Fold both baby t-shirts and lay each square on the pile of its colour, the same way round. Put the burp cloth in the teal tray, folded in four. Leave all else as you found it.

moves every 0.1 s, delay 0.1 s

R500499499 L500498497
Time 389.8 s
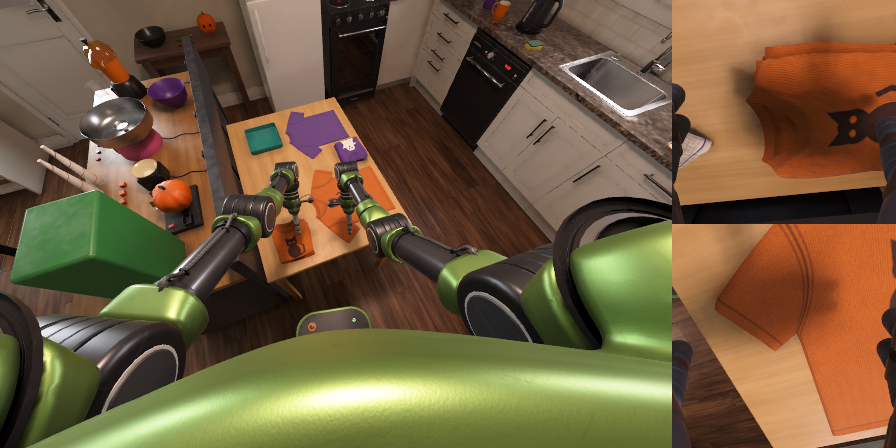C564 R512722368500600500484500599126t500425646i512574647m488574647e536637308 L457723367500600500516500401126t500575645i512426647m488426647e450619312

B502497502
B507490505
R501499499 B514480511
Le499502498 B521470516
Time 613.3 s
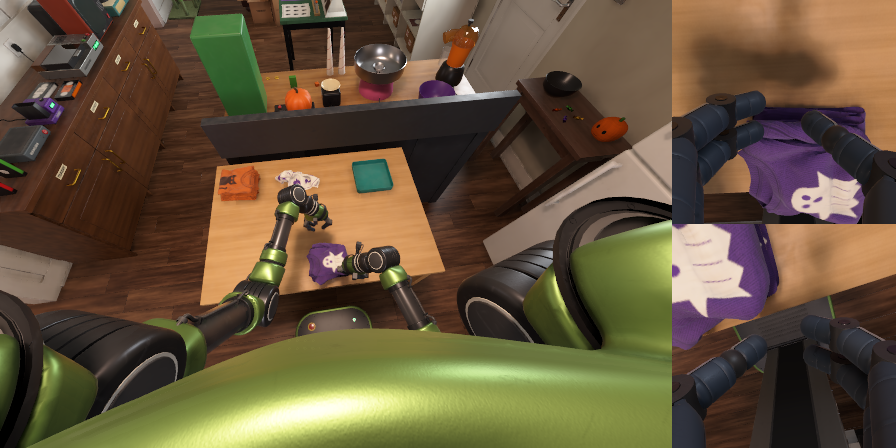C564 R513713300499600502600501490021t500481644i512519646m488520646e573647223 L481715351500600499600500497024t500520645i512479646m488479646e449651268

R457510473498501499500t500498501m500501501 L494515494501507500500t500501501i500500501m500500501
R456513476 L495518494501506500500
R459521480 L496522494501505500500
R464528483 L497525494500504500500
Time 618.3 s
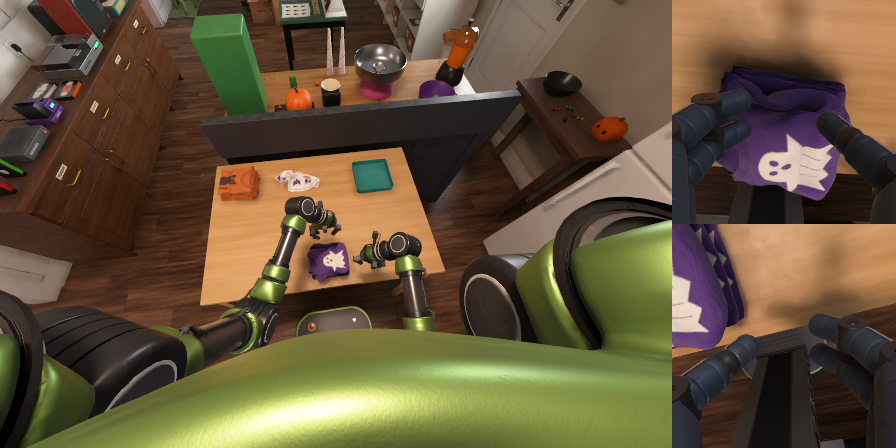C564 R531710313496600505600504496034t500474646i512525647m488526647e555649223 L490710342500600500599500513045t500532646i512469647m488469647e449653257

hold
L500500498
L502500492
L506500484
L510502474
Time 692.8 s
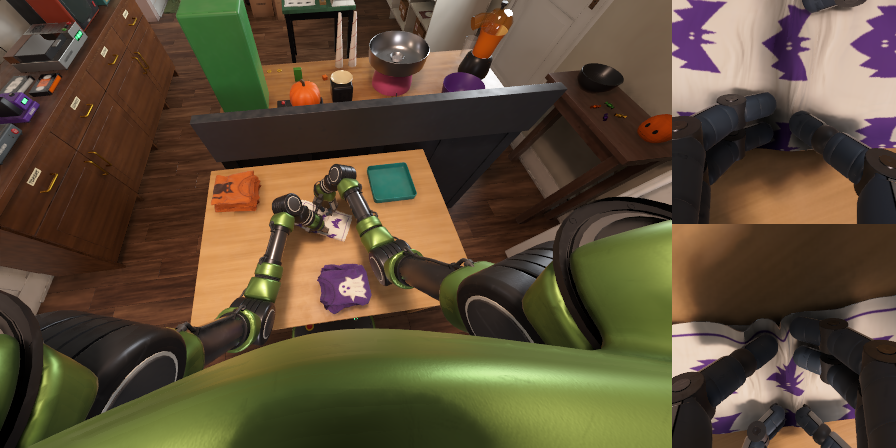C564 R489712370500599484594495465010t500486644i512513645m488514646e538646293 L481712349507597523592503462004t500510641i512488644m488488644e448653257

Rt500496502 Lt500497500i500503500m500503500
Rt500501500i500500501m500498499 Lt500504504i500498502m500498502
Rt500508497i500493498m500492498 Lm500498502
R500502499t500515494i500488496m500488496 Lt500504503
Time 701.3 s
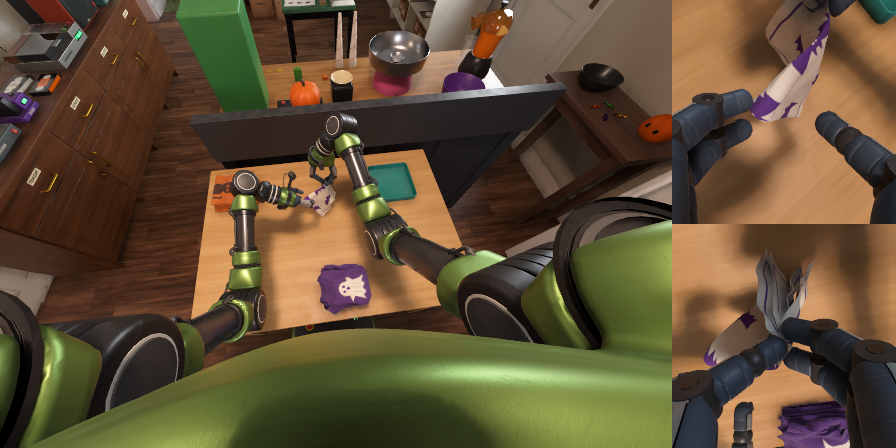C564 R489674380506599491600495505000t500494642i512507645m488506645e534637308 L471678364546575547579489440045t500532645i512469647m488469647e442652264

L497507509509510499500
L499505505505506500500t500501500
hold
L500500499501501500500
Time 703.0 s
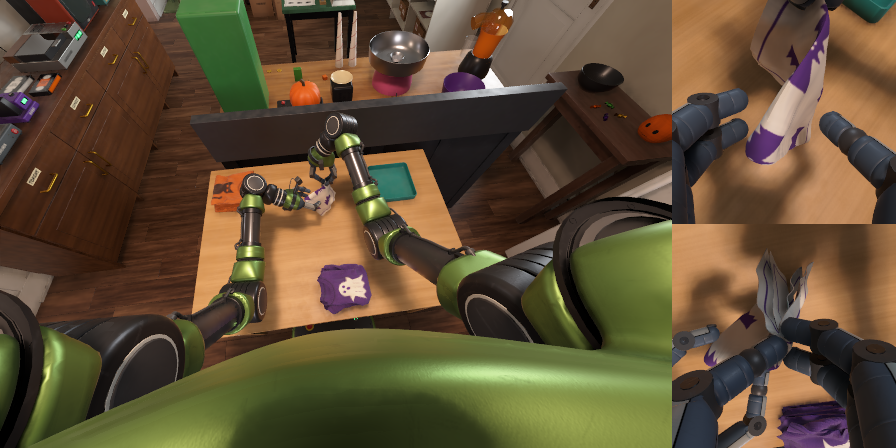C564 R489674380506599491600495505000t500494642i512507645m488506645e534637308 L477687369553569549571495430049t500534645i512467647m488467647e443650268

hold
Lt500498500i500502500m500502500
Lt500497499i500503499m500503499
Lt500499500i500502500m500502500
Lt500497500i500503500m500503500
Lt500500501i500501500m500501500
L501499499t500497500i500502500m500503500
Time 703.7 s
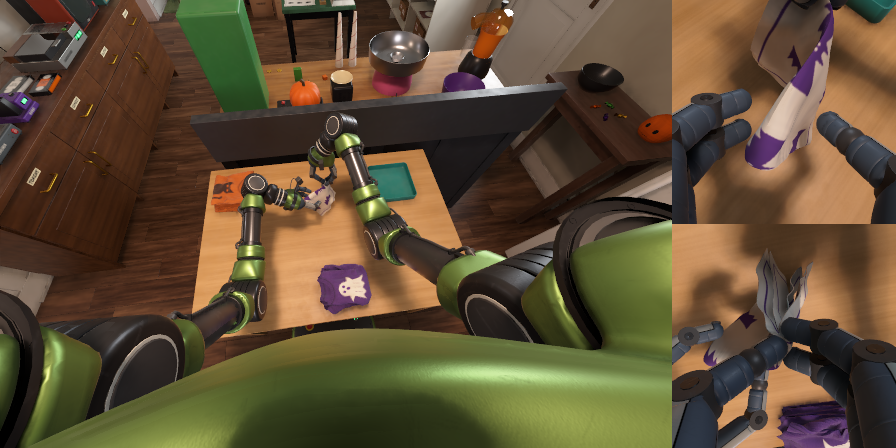C564 R489674380506599491600495505000t500494642i512507645m488506645e534637308 L477687369553569549571495430044t500531645i512470647m488470647e443650268

Lt500491498i500508498m500508498
Lt500498500i500501500m500501500
Lt500494499i500505499m500505499
Lt500501501i500499501m500499501
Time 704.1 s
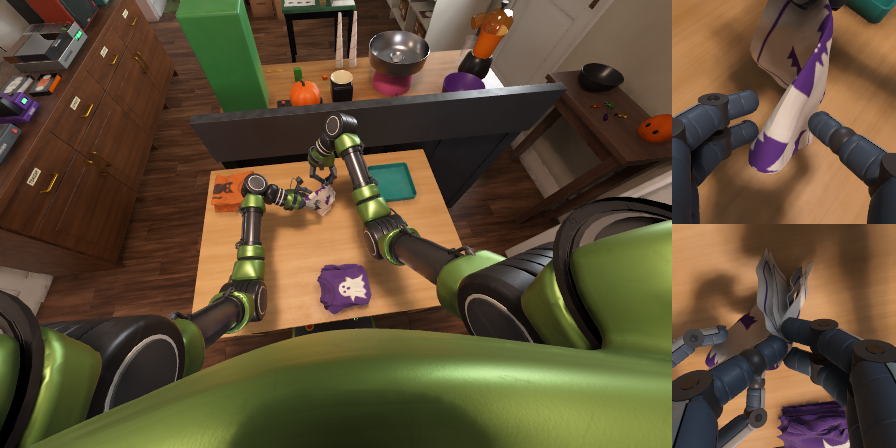C564 R489674380506599491600495505000t500494642i512507645m488506645e534637308 L477687370553569549571495430035t500526645i512474646m488474646e443650268

Lt500495499i500504499m500504499
Lt500501501i500499501m500499501
Lt500493498i500505499m500505499
Lt500501501i500500501m500500501
Lt500497500i500503500m500503500
Lt500503502i500500501m500499501
Lt500499500i500501500m500502500
Lt500496499i500503499m500503499
Lm500504499
Lt500493498i500506499m500506499
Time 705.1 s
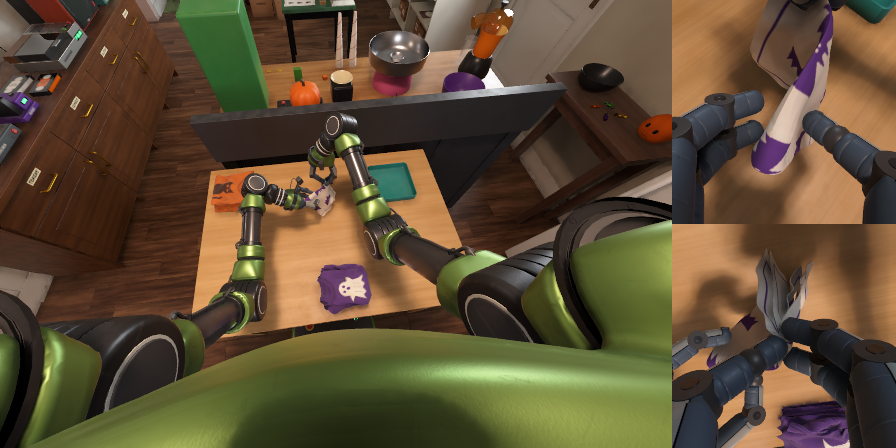C564 R489674380506599491600495505000t500494642i512507645m488506645e534637308 L477687370553569549571495430024t500521645i512479646m488479646e443650268

Lt500490497i500508498m500508498
Lt500484494i500513496m500513496
Lt500484493i500514495m500514495
Lt500486494i500512496m500512496
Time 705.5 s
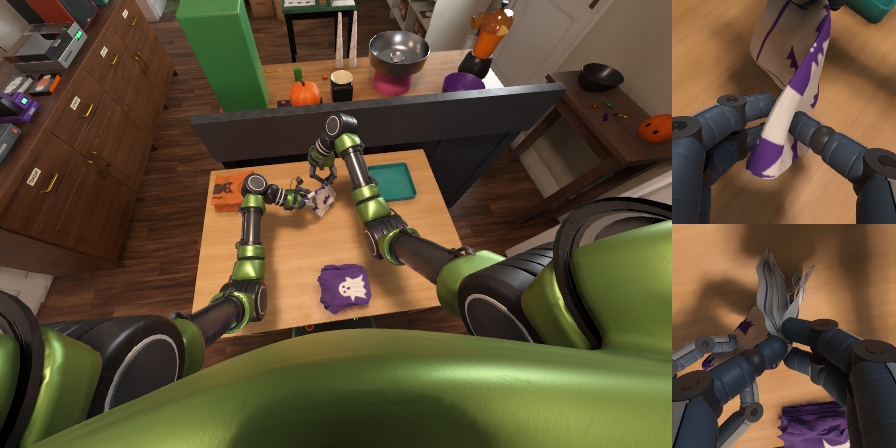C564 R489674380506599491600495505000t500494642i512507645m488506645e534637308 L477687370553569549571495430000t500506640i512490643m488490643e443650268

Li500510497m500510497
Lt500489495m500511496
Lt500487494i500511496m500513495
Lt500483491i500514494m500516493
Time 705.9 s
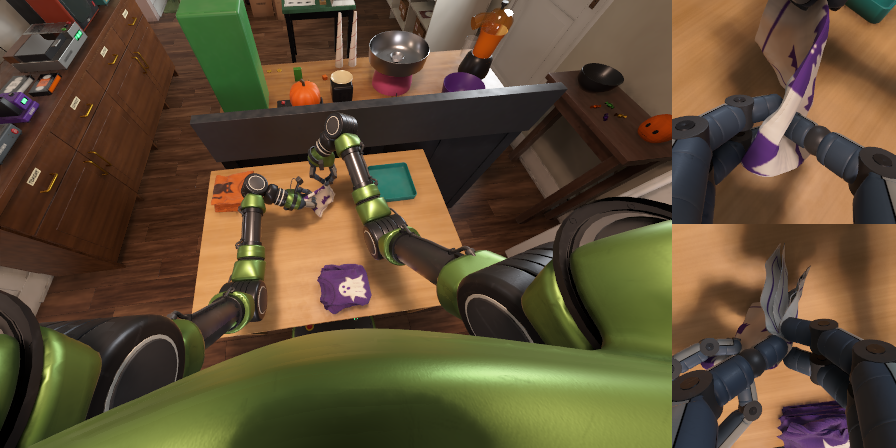C564 R489674380506599491600495505000t500494642i512507645m488506645e534637308 L477687370553569549571495430000t500506640i512491643m488490644e443650268

Li500515493m500517492
Lt500482490i500516493
hold
Lm500518492
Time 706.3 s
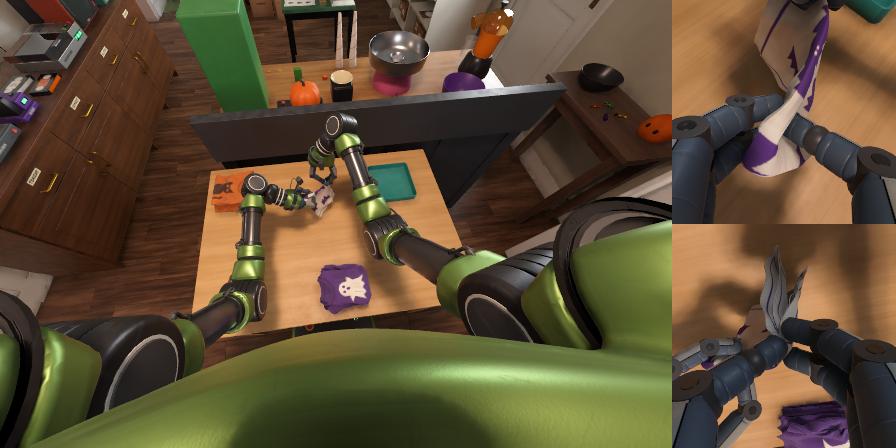C564 R489674380506599491600495505000t500494642i512507645m488506645e534637308 L477687370553569549571495430000t500505640i512492644m488491644e443650268

hold
hold
Lt500482490i500516492
hold
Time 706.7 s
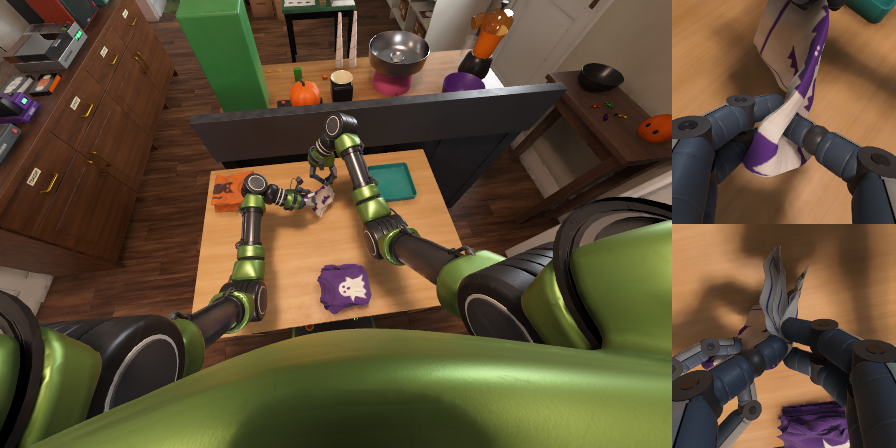C564 R489674380506599491600495505000t500494642i512507645m488506645e534637308 L477687370553569549571495430000t500505641i512492644m488491644e443650268

hold
hold
Li500517492
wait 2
L501498498499498501500
R501498499 L502497496497495501500
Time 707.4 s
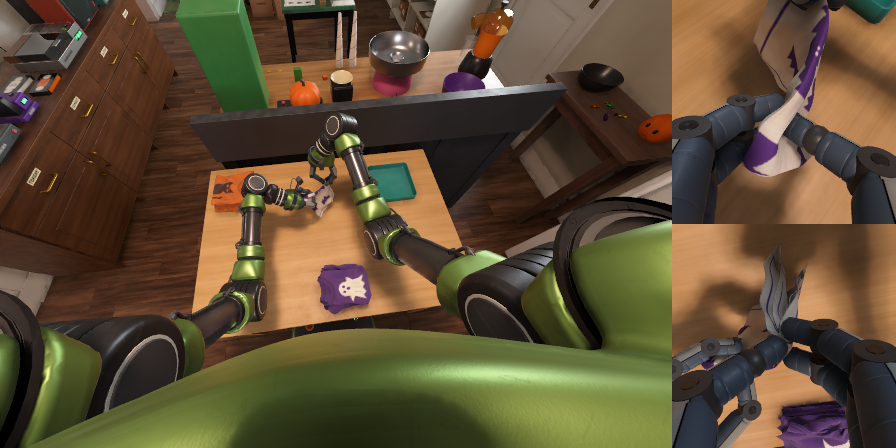C564 R489674380506599491600495505000t500494642i512507645m488506645e534637308 L477687370553569549571495430000t500505641i512492644m488491644e443650268

R502497500500499501500 L505494494495492502500
R503497500 L507493493493489503500
R503497501500498501500 L509491492492486503500
R503497501 L510491491491485503500
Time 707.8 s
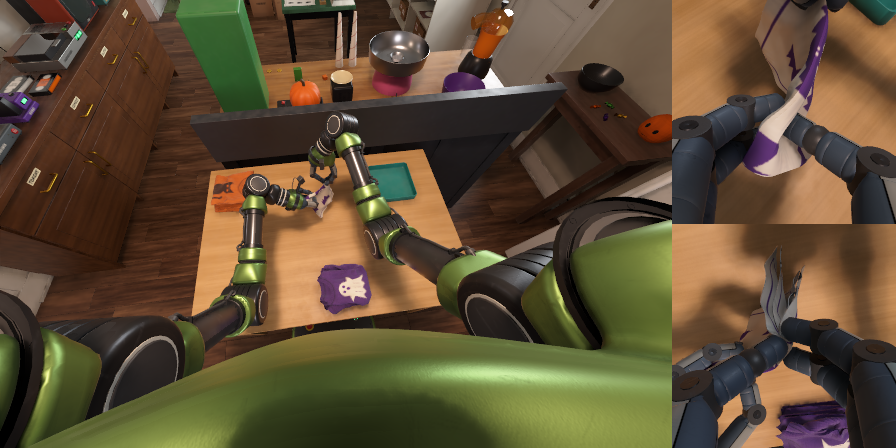C564 R490673381505599491600496506000t500494642i512507645m488506645e534637308 L479685368546574550578493438000t500505641i512492644m488491644e444652264

R503496501500498501500 L510490492492484503500
R503496501 L511490492493484503500
R503496501500499501500 L512490492494484503500
R503496501500499501500 L513490493494484503500
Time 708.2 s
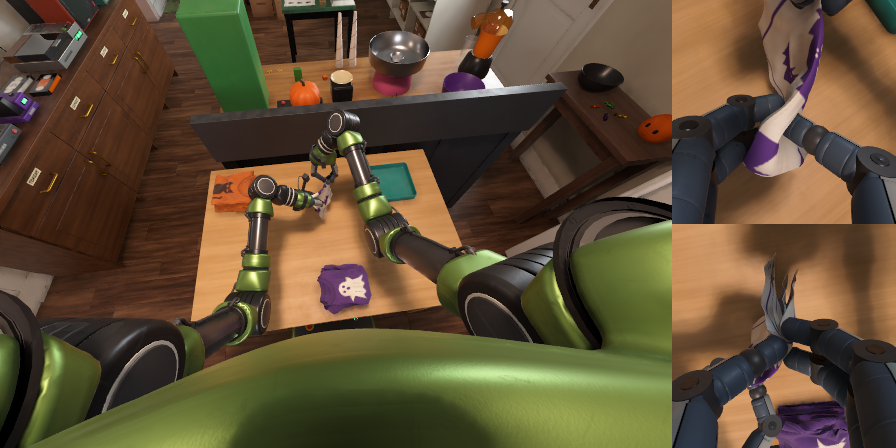C564 R491672381504599491600496508000t500494642i512507645m488506645e535636309 L482682365533580550589491455000t500505641i512492644m488491644e446653260

R503496501501498501500 L514490494494484503500
R503496501501498501500 L515490494495483503500
R503496501 L515489495496483504500
R503496501500499501500 L515489495497483504500
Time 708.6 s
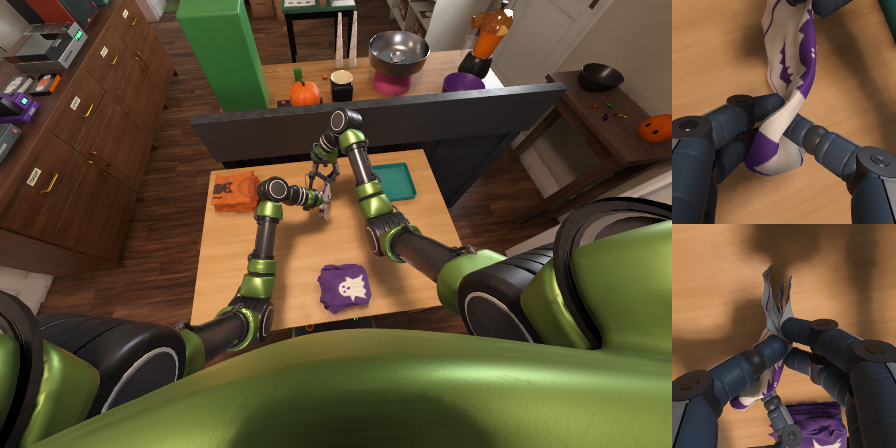C564 R492671382503600491599498510000t500494642i512507645m488506645e535636309 L486679364520585549596492475000t500505641i512492644m488491644e448653257

R503496501500499501500 L516490496497483504500
R503496501500498501500 L516490497498483503500
R503497501500498501500 L516490499499483503500m500518491
R503497501 L515490499500484503500
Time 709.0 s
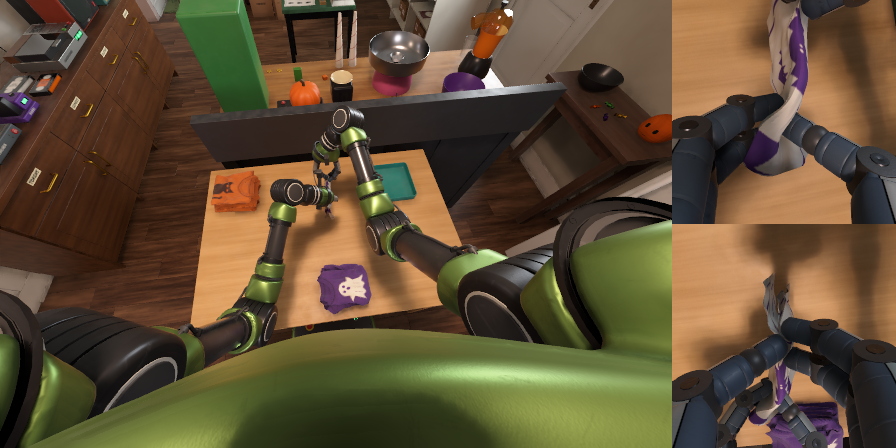C564 R492670383502600491599499511000t500494642i512507645m488506645e535636310 L491676363507587548600496493000t500505641i512492644m488491644e449653257

R502497500500499501500 L514491499500486503500
R502497500 L511493499500489502500
L507495499500493501500
Lt500482490
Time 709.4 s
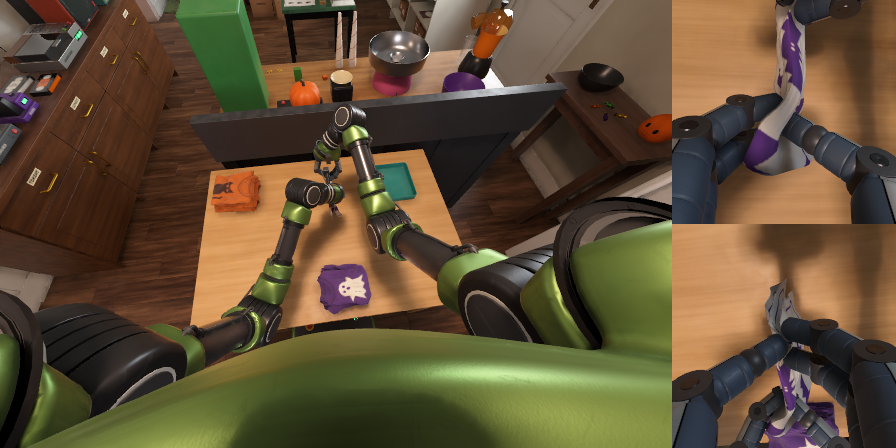C564 R493669383501600491599500513000t500494642i512507645m488506645e536635311 L495673363495588548599499512000t500505640i512491645m488492644e452653258

hold
hold
Li500518491
hold
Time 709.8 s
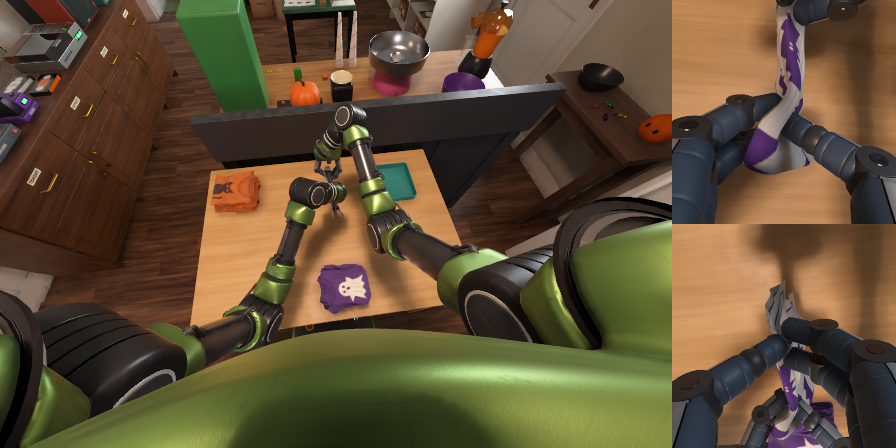C564 R493669383501600491599500513000t500494642i512507645m488506645e536635311 L496673363494588548599499513000t500505641i512491645m488492644e452653258

hold
hold
hold
hold
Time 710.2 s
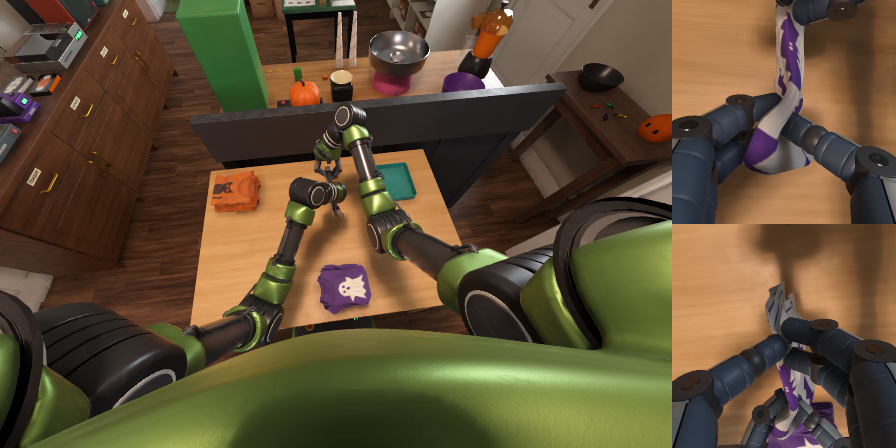C564 R493669383501600491599500513000t500494642i512507645m488506645e536635311 L496673363494588548599499513000t500505641i512491645m488492644e452653258

hold
B501499500
B504491500
B509478500
B515464500
B520454500
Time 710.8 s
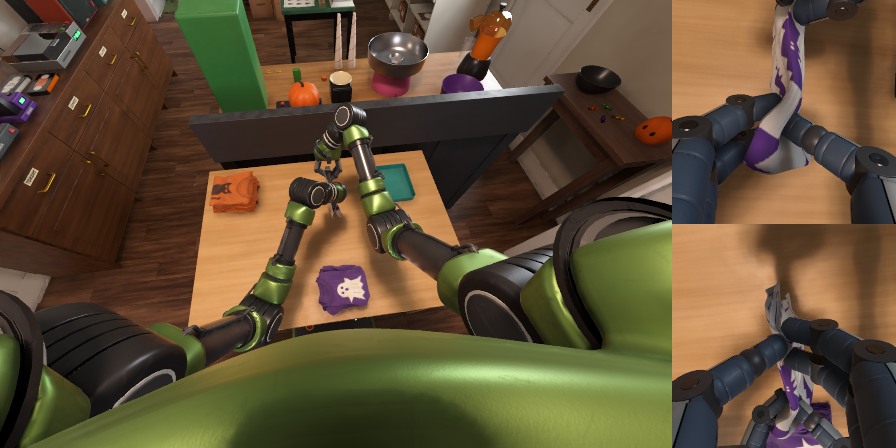C564 R494669384502600492599499513000t500494642i512507645m488506645e538635312 L497673364495587548599499513000t500505641i512491645m488492644e455653259

B523448499
B523447499
B521451500
L497498496501500500500 B517460500
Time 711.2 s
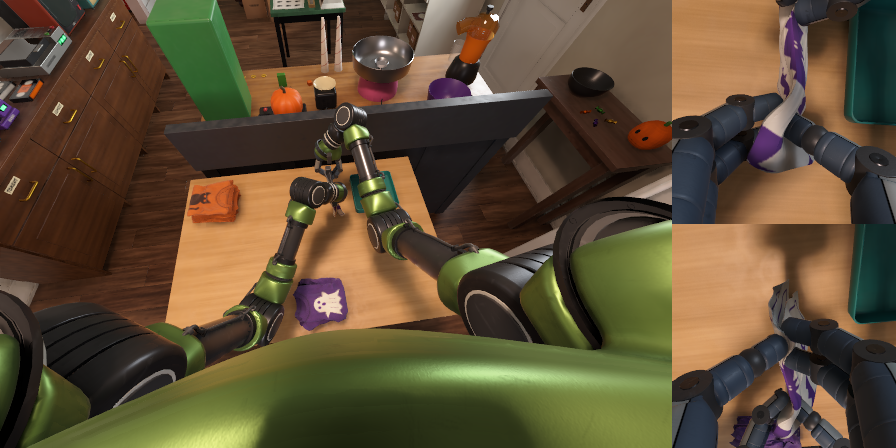C564 R493669383501600491599500513000t500494642i512507645m488506645e537635311 L495673363494588548599500513000t500505641i512491645m488492644e453653258

B512472500
B506486500
hold
hold
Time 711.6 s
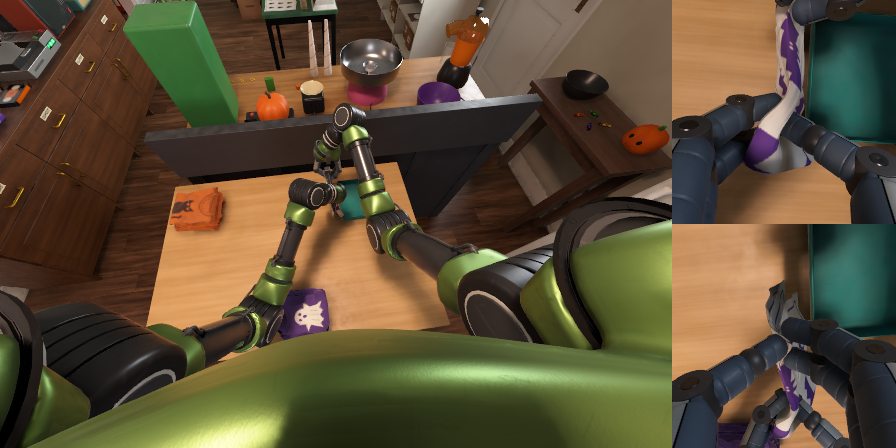C564 R492669383501600491599500513000t500494642i512507645m488506645e534635309 L495673362493587548599500513000t500505641i512491645m488492644e450653256

hold
hold
hold
hold
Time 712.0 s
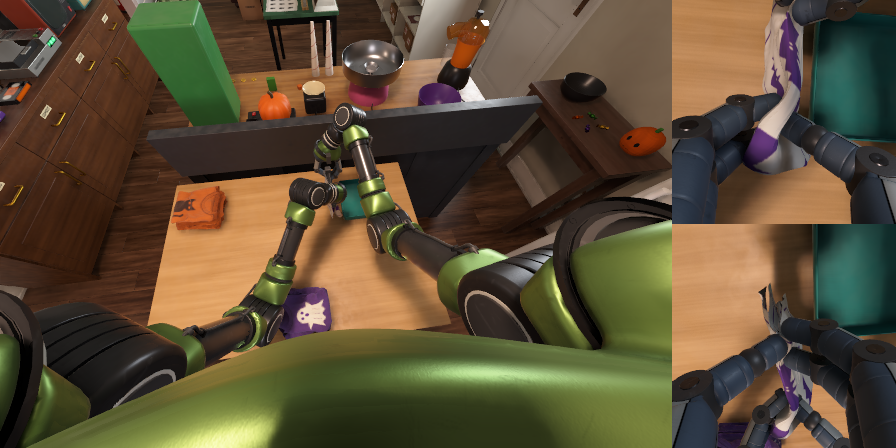C564 R494669384502600491599500513000t500494642i512507645m488506645e537635311 L496673363494587548599499513000t500505641i512491645m488492644e453653258

hold
hold
hold
hold
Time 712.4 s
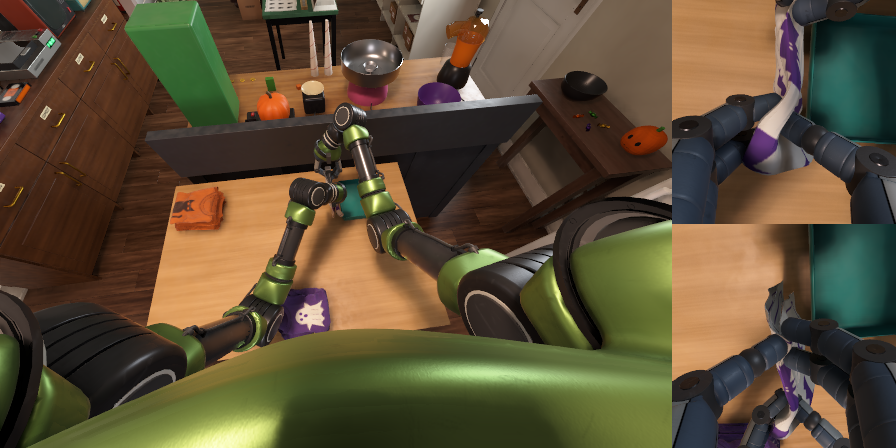C564 R493669383501600491599500513000t500494642i512507645m488506645e536635311 L496673363494587548599500513000t500505641i512491645m488492644e452653257

hold
hold
hold
L500499499
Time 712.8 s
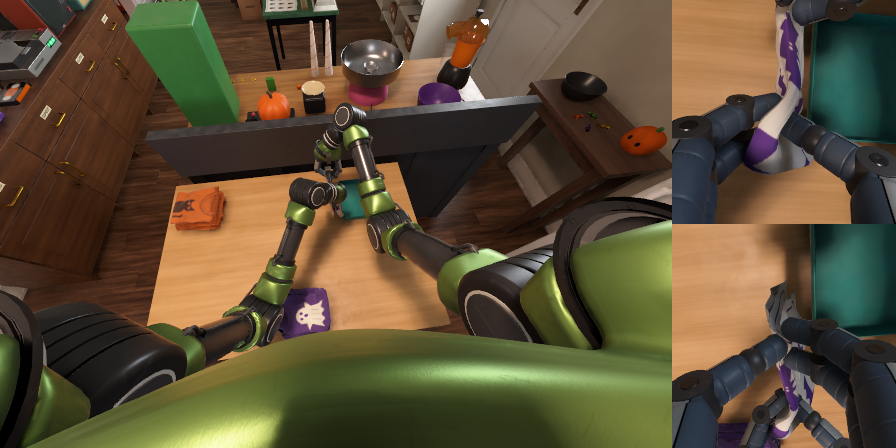C564 R493669383501600491599500513000t500494642i512507645m488506645e536635311 L496673363494587548599500513000t500505641i512491645m488492644e452653257

R500499499
hold
hold
hold
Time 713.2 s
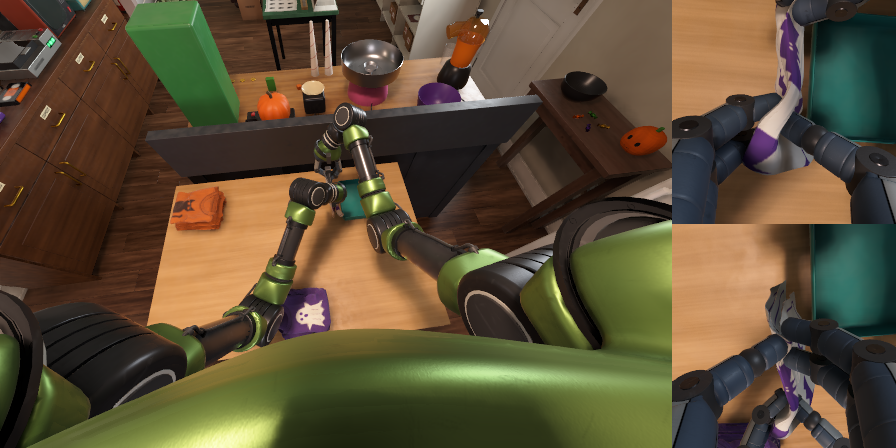C564 R493669383501600491599500513000t500494642i512507645m488506645e536635311 L496673363494587548599500513000t500505641i512491645m488492644e452653258

hold
hold
hold
hold
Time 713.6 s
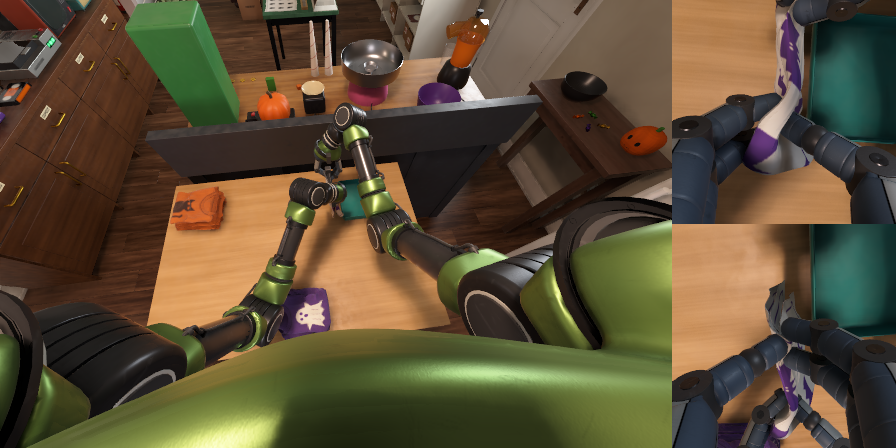C564 R493669383501600491599500513000t500494642i512507645m488506645e536635311 L496673363494587548599500513000t500505641i512491645m488492644e452653257

R498502502 L498502502
R496506505 L496506505
R494511509501500500500 L495511510499500500500
R494515512502500500500 L494515512
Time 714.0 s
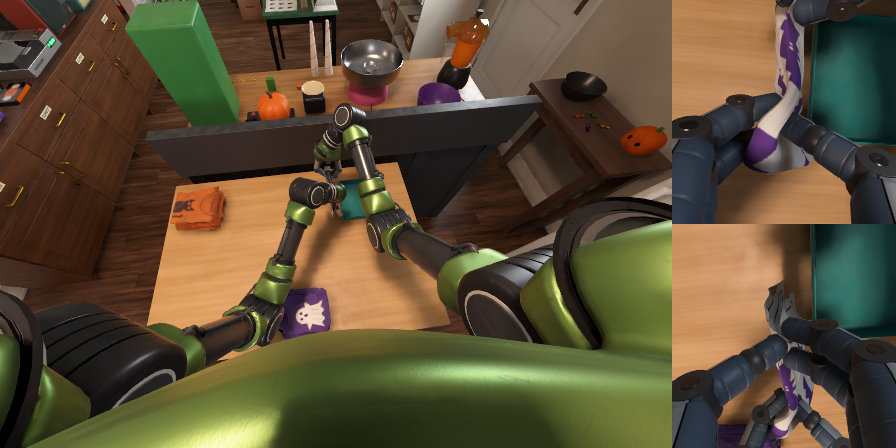C564 R492670385501600491599500513000t500494642i512507645m488506645e535634312 L495674364494587548599500513000t500505641i512491645m488492644e452653258

R496517514502500501500 L495518514499500500500
R498519514502500501500 L497519513499500500500
R502520513502500502500 L501519512499500501500
R505519511502500503500 L505518511500500503500
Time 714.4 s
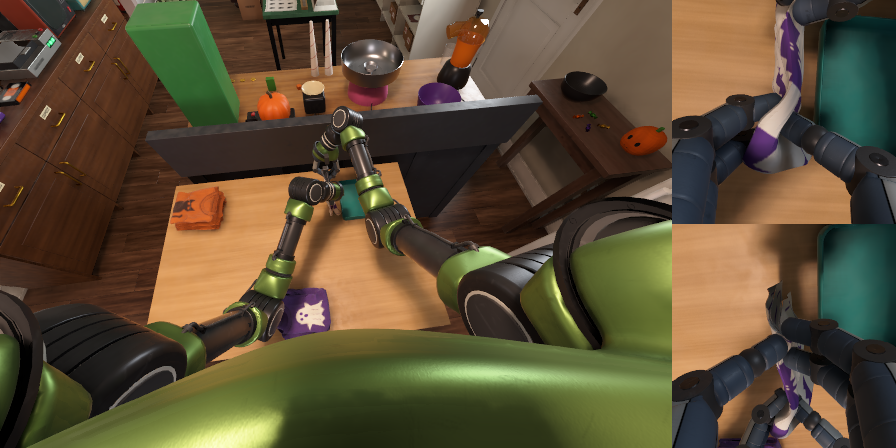C564 R491677390501600493599500513000t500494642i512507645m488506645e535632314 L494681369494588547599500513000t500505641i512491645m488492644e453652261

R511517509502500504500 L510517509500500504500
R515514507502500505500 L515514507500500504500
R520511505501500505500 L519510505500500504500
R523507504501500504500 L521507503500500504500
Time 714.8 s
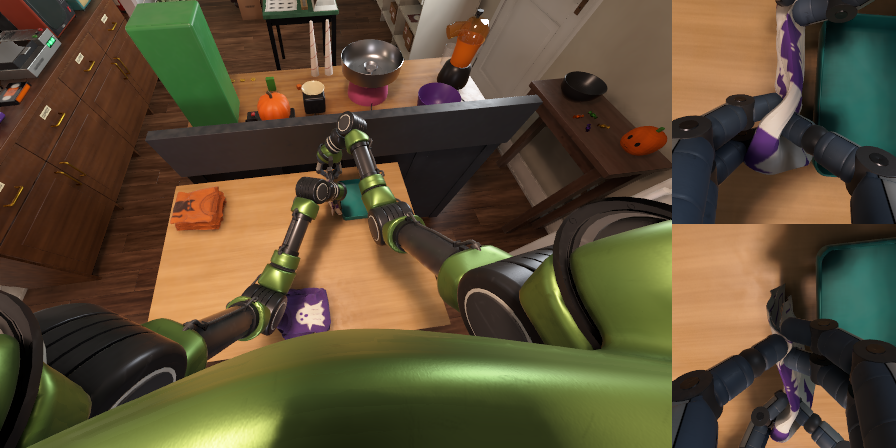C564 R495683393496600495599505513000t500494642i512507645m488506645e538632315 L497687373490588546599504513000t500505641i512491645m488492644e455651265

R525505503501500504500 L523504503500500504500
R525505502501500503500 L524504502500500503500
R524506502501500503500 L524505502500500503500
R523507501500500503500 L523507501500500503500
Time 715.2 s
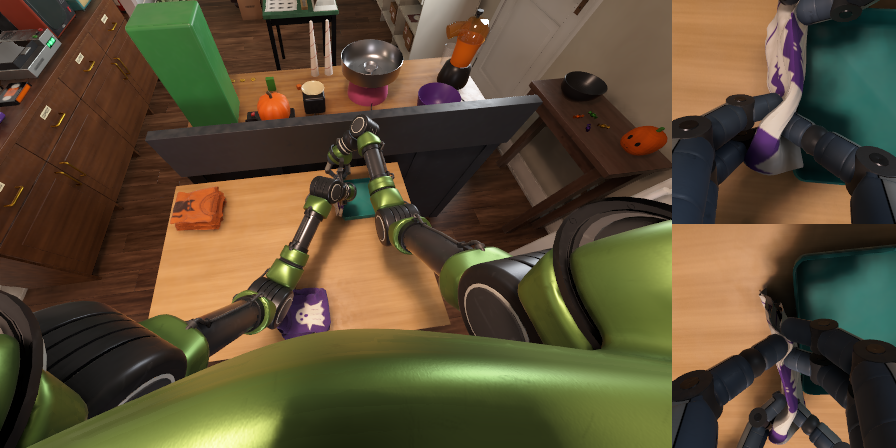C564 R502685395492600495599509513000t500494642i512507645m488506645e542633314 L504689374486588546599509513000t500505641i512491645m488491644e458649268

R523508502500500504500 L522508501499500504500
R523509502501500504500 L522508501
R522510502501500504500 L521509502500500503500
R522511502501500503500 L521510501500501503500
